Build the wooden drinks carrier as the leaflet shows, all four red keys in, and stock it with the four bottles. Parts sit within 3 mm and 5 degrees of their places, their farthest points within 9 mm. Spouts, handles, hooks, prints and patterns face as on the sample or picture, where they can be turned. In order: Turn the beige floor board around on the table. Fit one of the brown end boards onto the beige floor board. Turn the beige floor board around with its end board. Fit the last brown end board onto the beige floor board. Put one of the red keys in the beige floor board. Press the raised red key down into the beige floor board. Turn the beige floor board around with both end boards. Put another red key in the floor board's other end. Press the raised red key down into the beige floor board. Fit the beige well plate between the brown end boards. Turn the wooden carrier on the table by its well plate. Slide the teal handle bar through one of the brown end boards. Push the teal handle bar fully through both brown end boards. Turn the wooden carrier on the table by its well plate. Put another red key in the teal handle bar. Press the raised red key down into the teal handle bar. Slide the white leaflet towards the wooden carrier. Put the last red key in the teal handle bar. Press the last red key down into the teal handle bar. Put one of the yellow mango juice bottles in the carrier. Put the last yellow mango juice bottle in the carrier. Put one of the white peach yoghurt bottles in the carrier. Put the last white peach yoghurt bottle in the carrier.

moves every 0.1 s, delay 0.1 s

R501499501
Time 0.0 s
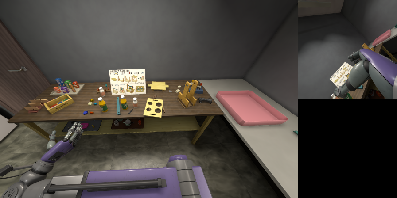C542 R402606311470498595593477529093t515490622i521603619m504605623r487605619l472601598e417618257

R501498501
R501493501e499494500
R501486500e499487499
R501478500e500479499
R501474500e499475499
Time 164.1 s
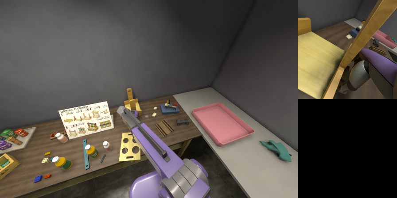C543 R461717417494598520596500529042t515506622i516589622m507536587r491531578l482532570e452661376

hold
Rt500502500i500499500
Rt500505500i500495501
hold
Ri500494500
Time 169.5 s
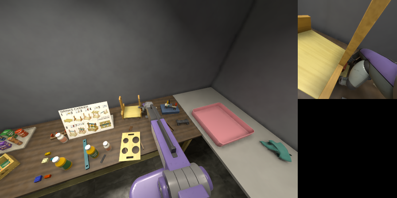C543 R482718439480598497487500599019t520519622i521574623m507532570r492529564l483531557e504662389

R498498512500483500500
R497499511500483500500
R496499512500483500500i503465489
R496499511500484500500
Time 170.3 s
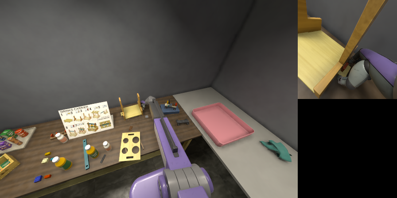C543 R479718449482598489446500584019t523518622i515573623m507532570r492529564l483531557e509663407

R491498509499483500500
R490498508499484500500t496534487
R490499508500483500500
R491499507500485500500t495534487
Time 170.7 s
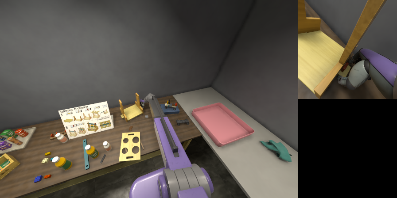C543 R475718452485598485429500570019t521518622i515573623m507532570r492529564l483531557e509663417

R492499506500487500500
R494498503499491500500
hold
Rt495534487i506464489
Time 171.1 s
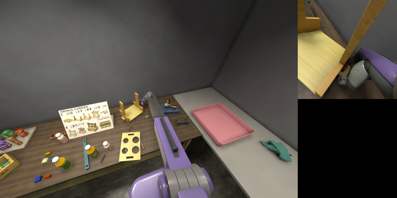C543 R472718454488598483419500559019t521519622i515574623m507532570r492529564l483531557e507663425

hold
R501499500
hold
Rt496534488
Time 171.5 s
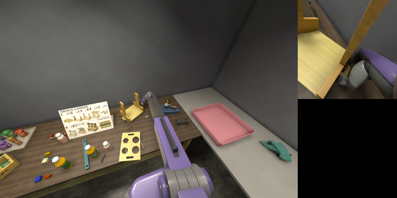C543 R472718454488598483419500558019t519519622i514574623m507532570r492529564l483531557e507663425

hold
hold
hold
hold
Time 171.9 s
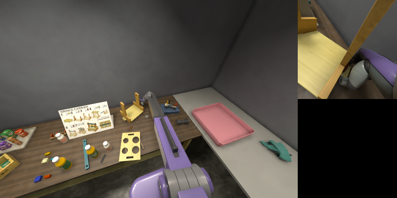C543 R472718454488598483419500559019t517518622i514574623m507532570r492529564l483531557e507663425

hold
Rt496534488
R501498499500498500500
R500499500500496500500
R499499500500493500500
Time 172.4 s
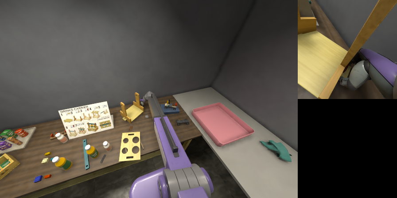C543 R472718454488598483418500558020t516518622i514574623m507532570r492529564l483531557e507663425

R499499501500492500500
R499498500500493500500
hold
R500498499500499500500t497521494i504477495r500500499
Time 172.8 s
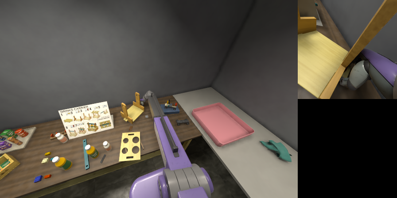C543 R471718455490598482414500551020t516518622i514574623m507532570r492529564l483531557e506663428

R501499499500503500500t500504500i501496500r500500499
R501499499500504500500t501500500i500501500r499500500
R501498499500503500500t501499500r499500500
Ri499500500r500500499
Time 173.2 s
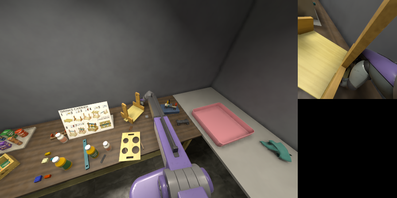C543 R471718455489598482416501554022t516517622i514576623m507532570r492529565l483531557e506663427

Rt501499500i499500500r500500499
Rt501496500i500503500
Rt500493499i501507500m500500503r500500503l500501504
Ri501508500m500502511l500500508
Rt499497500i501505500m500501508r499501509l500500510
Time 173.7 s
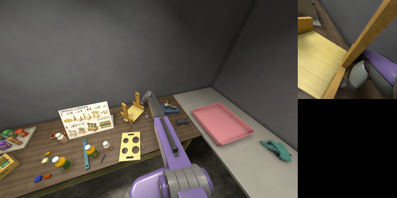C543 R471717455489598482416501555028t517513622i514580623m507532570r492529565l483531557e506663427

R501496500t499498500i500503500m500503509l500500505
R502489501m499503508r499502506
R503482503i500501500r500501503l500501502
R503476504r500501503l500501505
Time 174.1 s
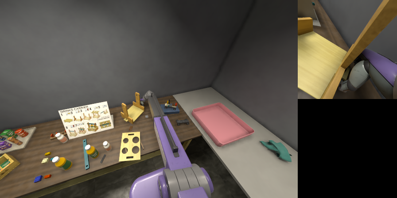C543 R472716455489598482416501555036t515509622i515585623m507535582r491530575l482531565e506662427

R503475503m500501502l500501505
R503478502l500501502
R503484502m500500501l500500502
R502491501
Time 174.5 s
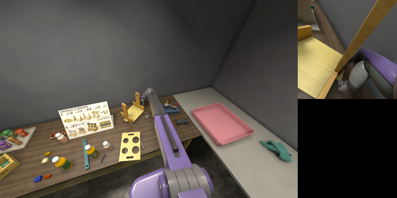C543 R473707456489598482416501555037t515509622i515586623m506536586r491531578l482532569e507654429

hold
hold
hold
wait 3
R500486500t500502500i500497500
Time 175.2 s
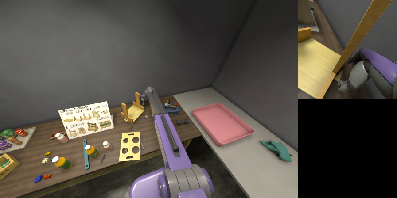C543 R473705457489598482416501555037t515509622i515586623m506536587r491531578l482532570e507652429

R500472501t500505500i500493500
R500455501501500500500t500509500i500490500
R501447501t500510500i500494500
R500440502501500499500i500494500
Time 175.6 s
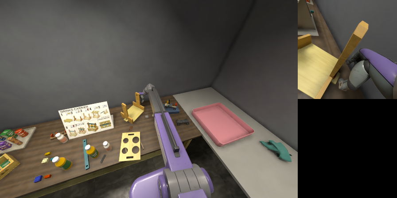C543 R473694457489598483416500555027t515515622i515578623m506536587r491531578l482532570e507644429

R500440502t500505500
R499439502501501499500t500500499i500492500m500500499r500500499l501500500
R498439502501501498500t500494500i500501500m500500501l500501501
R497439503501501498500t500497500i500501500m500500501
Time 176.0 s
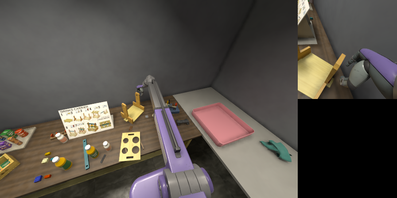C543 R472670459491598484417501555018t515520621i515571623m506536586r491531578l482532570e507624429

R495439503501501498500t500502501
R494439503502501497500t500503500
R492440503503501496500t500504500i500497500m500500499
R490440504504501495500t501515497i502484498m500499497r500499497l501499498
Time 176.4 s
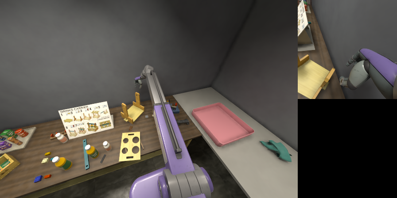C543 R470647460494599486417503556020t515520622i515573623m506536587r491531578l482533571e503603429

R487441504505502494500t500501500i500501500m500500499r500500499l501500500
R482443502506502492500t499498500i499505500
R476446500508502491500t499494501m500501501r500500501
R466453496510502488500i499503500l500500501
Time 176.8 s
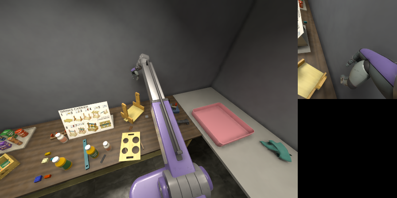C543 R465624462503600493419507559016t515523621i515572623m506536586r491531578l482532570e495581428

R459465491511502486500
R453481484512502484500
R452497479512502483500
R454513472511503482500
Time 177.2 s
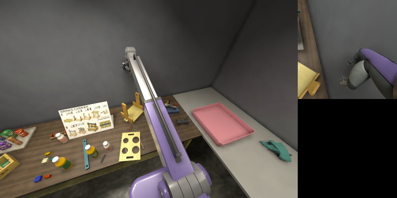C543 R449613459523597508423513562018t515522622i515573623m506537587r491531579l482532570e474567420

R460523466509505482500
R468530460508507483500
R475533457508508483500
R483533456507510484500
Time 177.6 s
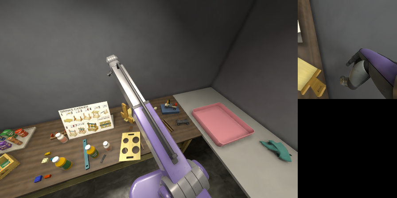C543 R434622446546587516432523570018t515522622i515573623m506537587r491531579l482532570e448575403

R489531456506512484500
R495527457506513486500
R499522460506513487500
R501516468505511490500
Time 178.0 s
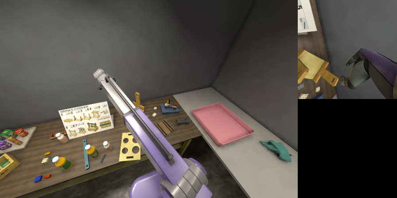C543 R431634429565574515450528582018t515522622i515573623m506537587r491531579l482532570e432589384

R502511477503509493500
R502505487
R502501494500502499500
hold
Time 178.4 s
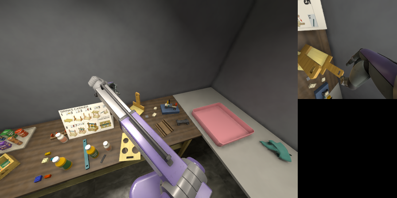C543 R431638421572568510461528588018t515522622i515573623m506537587r491531579l482532570e426597375

hold
R501498500
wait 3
R502498500
hold
hold
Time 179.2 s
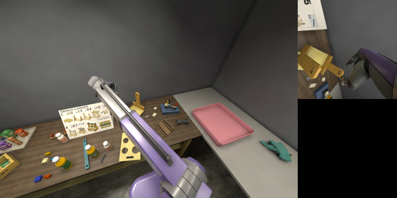C543 R431637421573568510461529588018t515522622i515573623m506537587r491531579l482532570e425597375

hold
B500502500
B500507500
B499515500
B499523500
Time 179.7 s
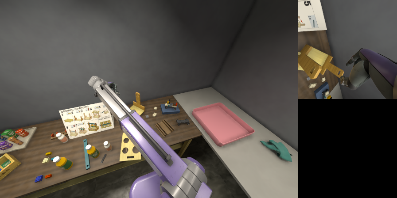C543 R434640418572568512459528587018t515522622i515573623m506537587r491531579l482532570e430599373

B499532500
B498539500
B498546500
B498551500
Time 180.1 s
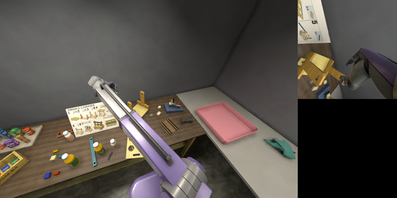C542 R433639417572568510461529588018t515522622i515573623m506537587r491531579l482532570e429598372

B498557500
R500499499 B497561500
B497566500
B497569500
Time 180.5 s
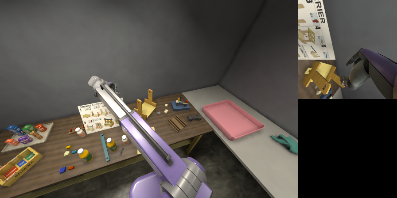C542 R428637418572568511460529587018t515522622i515573623m506537587r491531579l482532570e426596373

B497570501
B497572501
B497571500
B497571500
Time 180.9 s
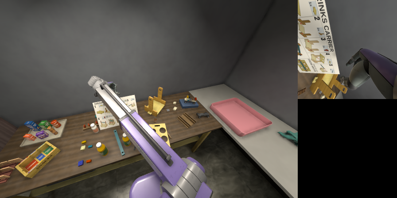C542 R427636422572568511460529587018t515522622i515573623m506537587r491531579l482532570e425595378

B497569500
B497565500
B497562500
B498558500
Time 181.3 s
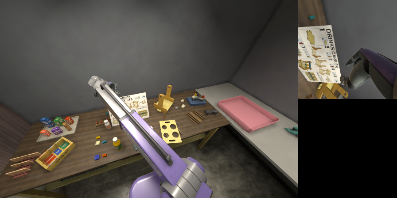C542 R431636418573568510461529587018t515522622i515573623m506537587r491531579l482532570e429595373

B498553500
B498546500
B498539500
B499533500
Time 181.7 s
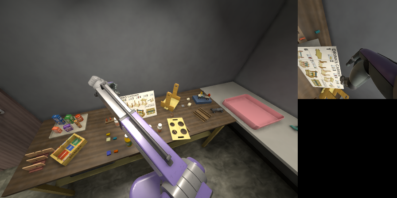C542 R428637421573568511460529587018t515522622i515573623m506537587r491531579l482532570e425596376

B499526500
B499518500
B499509500
hold
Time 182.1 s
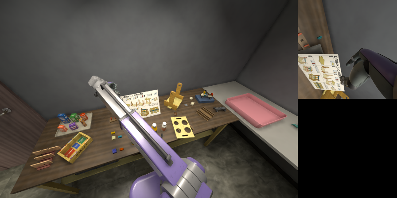C542 R431636420573568511460529587018t515522622i515573623m506537587r491531579l482532570e427595374

hold
hold
hold
R496509496502500500500
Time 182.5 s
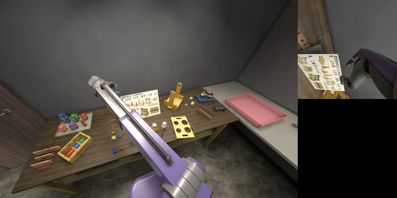C542 R432638424573568510461528588018t515522622i515573623m506537587r491531579l482532570e426597378

R491520494505499500500
R486533491508499499500
R482542490510498499500
R482548489510498499500
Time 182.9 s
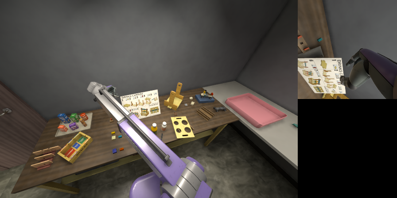C542 R428647422573566515461522589018t515522622i515573623m506537587r491531579l482532570e423605374

R482550489510498500500
R484551490510499500500
R486551492509499500500
R488552493508498500500
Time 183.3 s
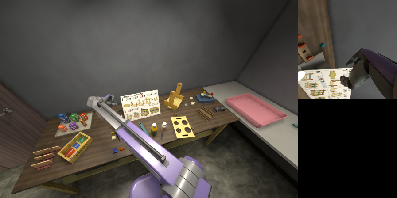C542 R421667419574563526459510591018t515522622i515573623m506537587r491531579l482532570e417626366

R490553494508498500500
R493553495507499500500
R497552497506499500500
R500552498504499500500
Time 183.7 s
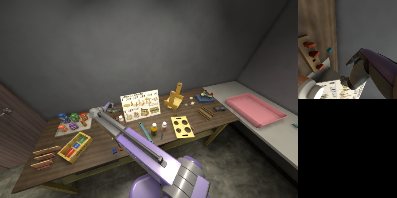C542 R416686413573559534457501590018t515522622i515573623m506537587r491531579l482532570e413646357

R502548500503499500500
R504538501
R504527501
R504514501
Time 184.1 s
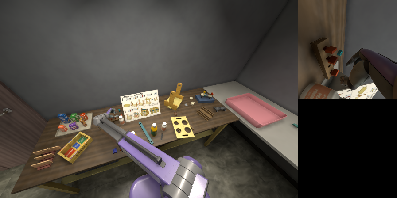C542 R416704413573557537456498590018t515522622i515573623m506537587r491531579l482532570e413664356

hold
hold
hold
hold
hold
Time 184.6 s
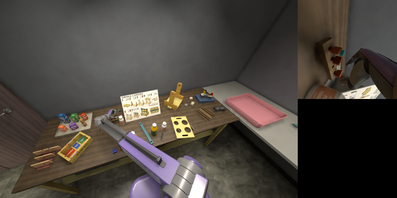C542 R418709418573558536457498590018t515522622i515573623m506537587r491531579l482532570e414669360

hold
R507505503502500496500
R513511506502501493500
R516513507502501494500
R514510506501500497500t500502500
